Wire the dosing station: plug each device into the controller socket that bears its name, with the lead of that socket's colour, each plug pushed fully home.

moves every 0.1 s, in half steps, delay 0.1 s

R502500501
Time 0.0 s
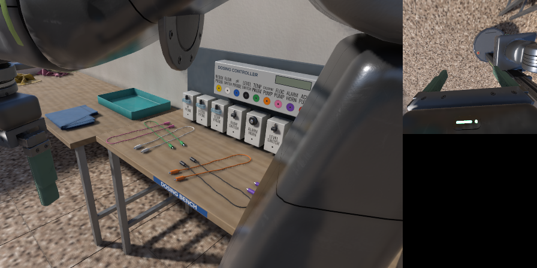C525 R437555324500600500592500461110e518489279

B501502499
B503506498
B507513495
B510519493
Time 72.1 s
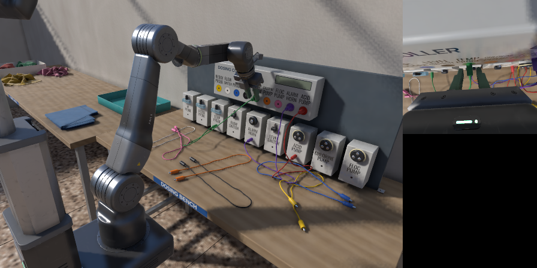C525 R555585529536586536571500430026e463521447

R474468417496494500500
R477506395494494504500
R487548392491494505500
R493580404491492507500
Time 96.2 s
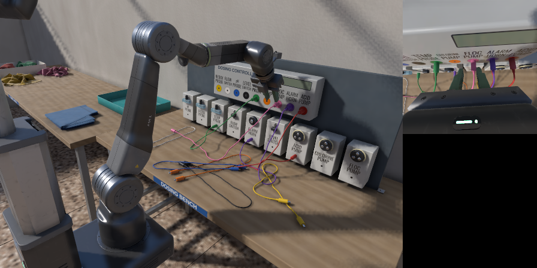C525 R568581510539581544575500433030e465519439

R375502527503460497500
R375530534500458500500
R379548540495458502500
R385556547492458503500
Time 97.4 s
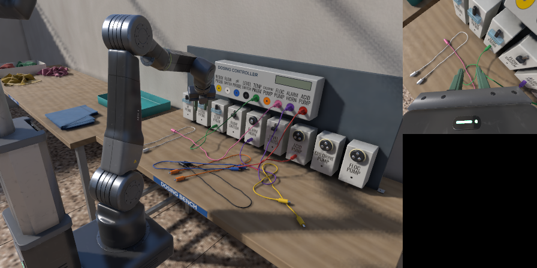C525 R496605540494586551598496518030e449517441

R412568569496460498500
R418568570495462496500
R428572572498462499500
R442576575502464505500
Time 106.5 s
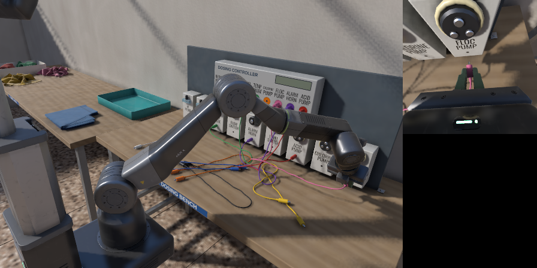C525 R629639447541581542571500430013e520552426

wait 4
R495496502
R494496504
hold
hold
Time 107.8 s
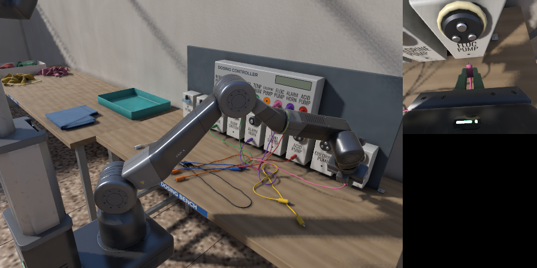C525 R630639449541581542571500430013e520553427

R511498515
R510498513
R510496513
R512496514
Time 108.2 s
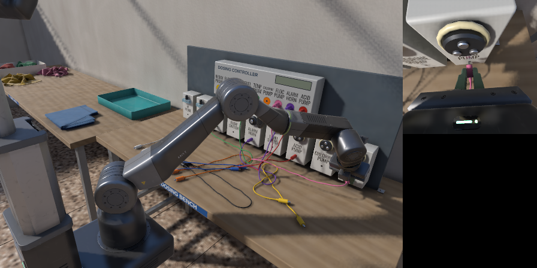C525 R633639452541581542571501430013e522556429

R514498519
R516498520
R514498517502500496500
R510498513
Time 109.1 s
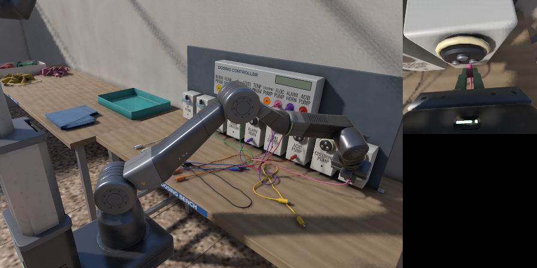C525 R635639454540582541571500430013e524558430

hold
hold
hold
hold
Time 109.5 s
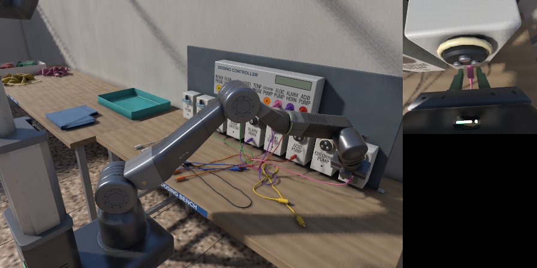C525 R635639454541581542571500430030e523558430

hold
hold
hold
R490484493
R481470488500498500500
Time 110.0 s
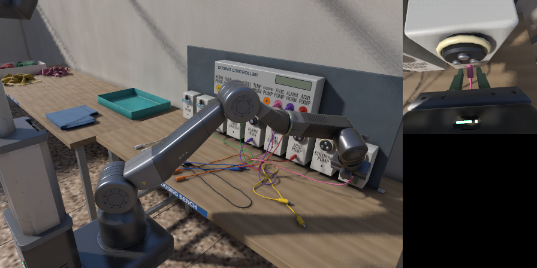C525 R635639454541581542571500430030e522557429

R460452483500490500500
R438442482499480502500
R412432487499468502500
R391432495501458503500
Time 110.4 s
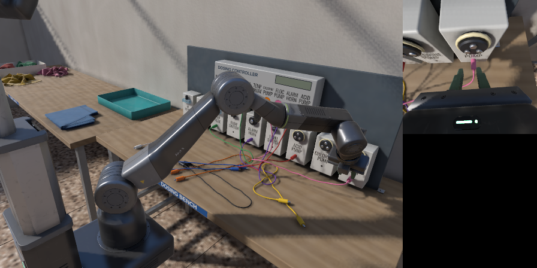C525 R627630451537581545576500435030e517549427

R377438504501450503500
R372446515501446503500
R369458527501444503500
R366468534499442502500
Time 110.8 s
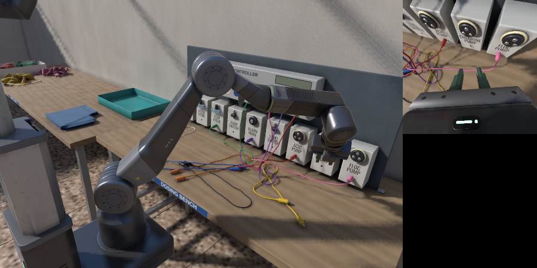C525 R602617451519581555594501465030e503536423

R365480542497440501500
R368486550497440503500
R370492556497442503500
R372496556497442501500
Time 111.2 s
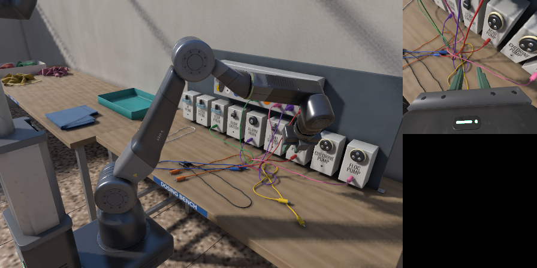C525 R574612460494582556600502508030e491528425

R373498559497442501500
R376500560497442501500
R376500562499444502500
R376500560499444502500
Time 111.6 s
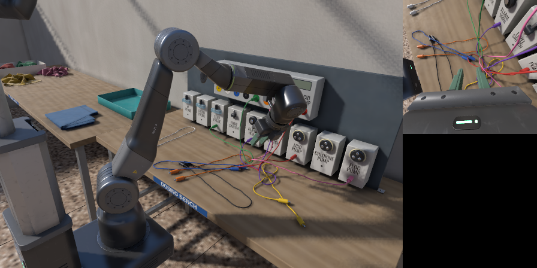C525 R547612473471583547587503548030e480523430

R379502559500446500500
R381504560500446500500
R381504560500446500500
R382504558499446502500
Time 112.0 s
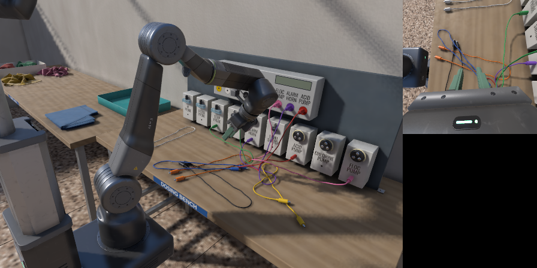C525 R518613488453584529557503582030e468520438

R384506557502446501500
R386508558502448501500
R386512558502448501500
R387516556502448501500
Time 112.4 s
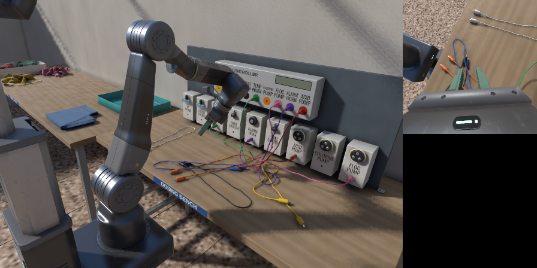C525 R493615501445583508519503598030e461520445

R389522557502450501500
R392528559501450498500
R397536558501450498500
R399542559502450501500
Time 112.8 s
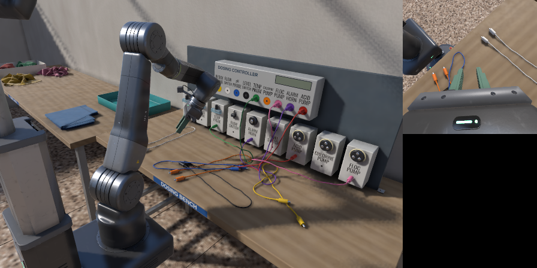C525 R469620514447584487480503598030e454523458

R403550559501452503500
R409556555500452504500
R422558545502458505500
R436554534502466505500
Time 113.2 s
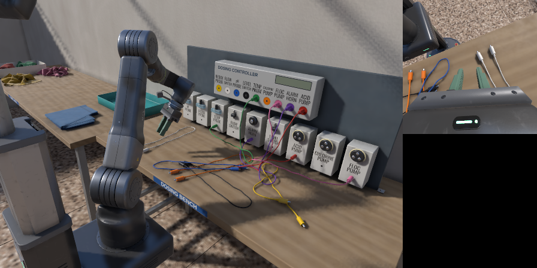C525 R451630525453583470449502586030e448529471

R458542517500478504500
R475530502501488503500
R488514497
hold
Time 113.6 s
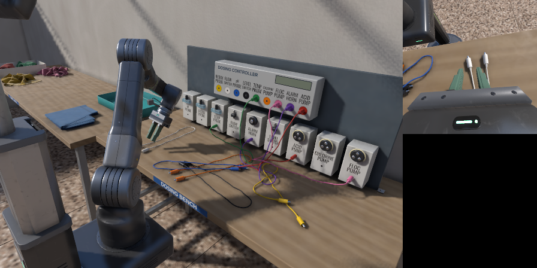C525 R440640530457582462434500575030e443536481

R501498498
hold
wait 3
R502498496
R504498495
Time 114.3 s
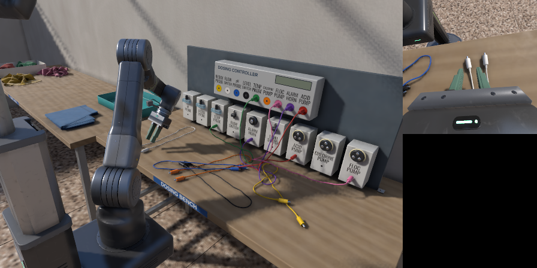C525 R440641530457582462434500575030e443536481

hold
hold
hold
R495508491500492500500
R491520485500486500500
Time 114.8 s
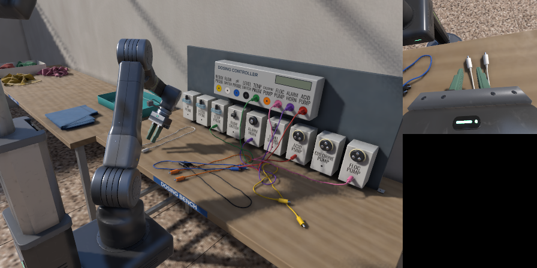C525 R440641530457582462433500575030e443536481

R486534481500484500500
R482540477500486500500
R483536478
R488524482500498500500
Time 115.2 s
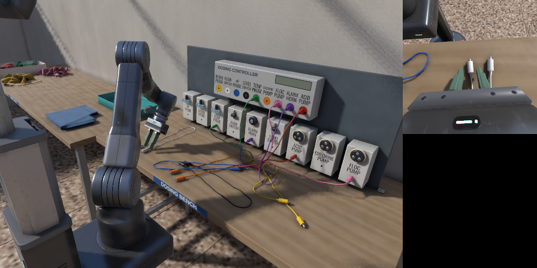C525 R436649525462582457426500567030e440538484

R496510490
R498502495
hold
R499500497500500500470
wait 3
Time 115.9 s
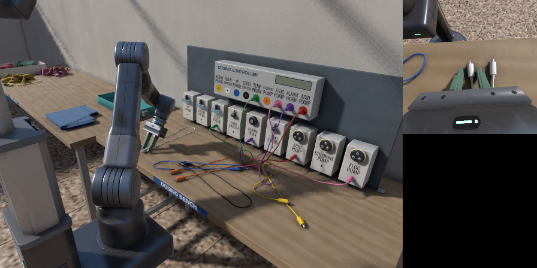C525 R436651524462582457426500567030e440538485

hold
hold
R502500496
hold
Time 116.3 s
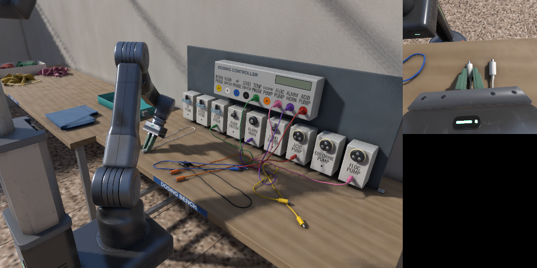C525 R436651524462582457426500567013e440538485

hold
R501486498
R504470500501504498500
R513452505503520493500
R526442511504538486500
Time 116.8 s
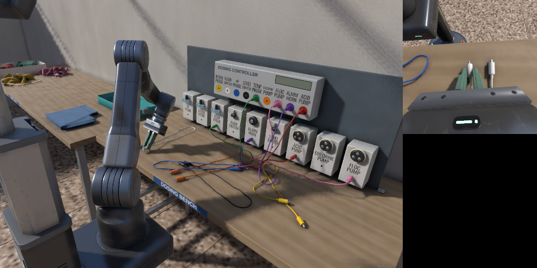C525 R436647525461582459428501569013e440537483

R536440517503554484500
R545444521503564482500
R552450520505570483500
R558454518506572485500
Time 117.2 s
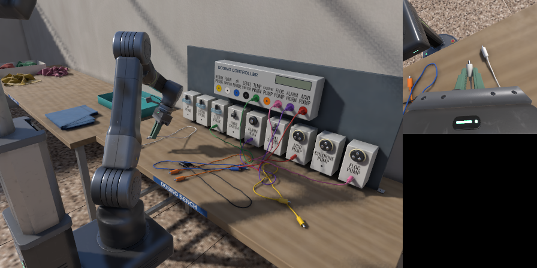C525 R445635529459588478463506593015e444529472

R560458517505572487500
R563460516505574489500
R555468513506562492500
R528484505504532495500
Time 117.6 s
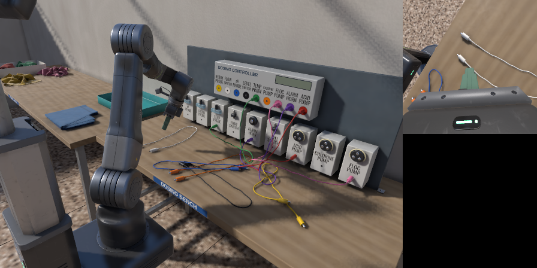C525 R459625534462592506522502598000e448522458

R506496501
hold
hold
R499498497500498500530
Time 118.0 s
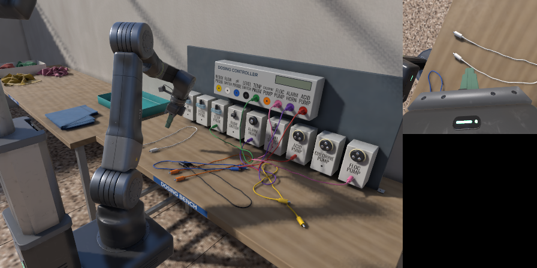C525 R460625534463593508526502597000e448522457

R497500497499494502500
R491504496499484502500
R483510495498470504500
R476512496497458507500
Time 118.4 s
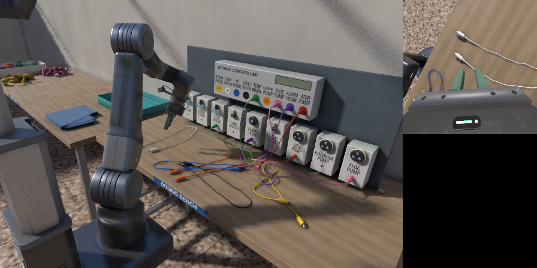C525 R459626534462592504517502599030e448522458

R470518494495446511500
R466520492495436511500
R465524491495432513500
R469526491495434513500
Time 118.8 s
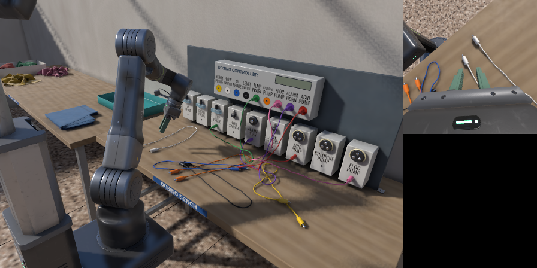C525 R451631532458588480468506594030e447529471

R487534490497446516500
R505540487500462522500
R508538486499478517500
R504528486501492509500
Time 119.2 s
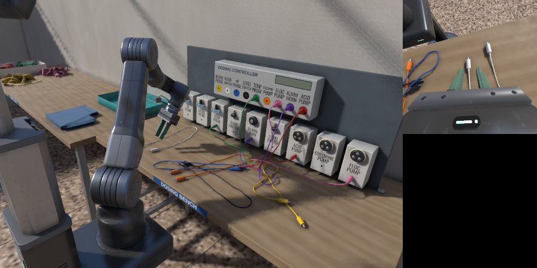C525 R451639531455582465440501580030e449536480

R498514490
hold
hold
hold
hold
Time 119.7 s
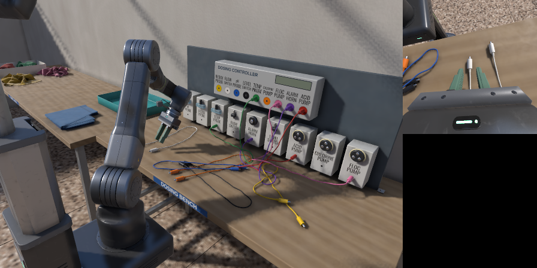C525 R450641530454582465440500580030e449536481

R496508494500504500500
R491520490500508500500
R485534485500508500500
R480540481500508500500
R481534483
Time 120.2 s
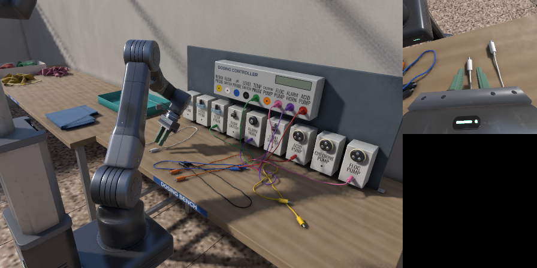C525 R448645528453582467443500582030e449537482

R486524487
R492512492
R498502495
R500500496502500501470
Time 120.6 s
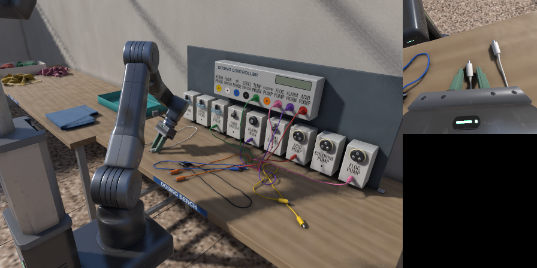C525 R445651526452582468445500583030e448538483

hold
hold
hold
R498500499500500500500
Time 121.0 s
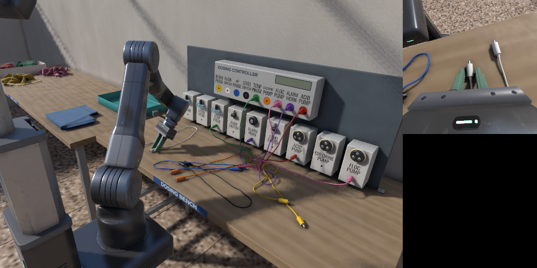C525 R446651526452582468445500583014e448537482

hold
hold
hold
R498486499
R498470506500504496500
